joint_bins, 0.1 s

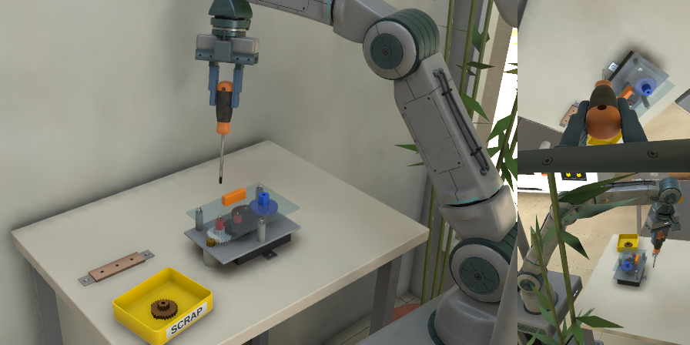R joints -14 28 1 61 13 97 64, 570 180 1092, -16 19 -97, -76 -65 0, 31. Torso joints 399. Camera -422 875 1617, 68 -54 -49, -61 -79 2

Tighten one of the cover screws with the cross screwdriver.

127 127 130 127 124 131 116 0 128
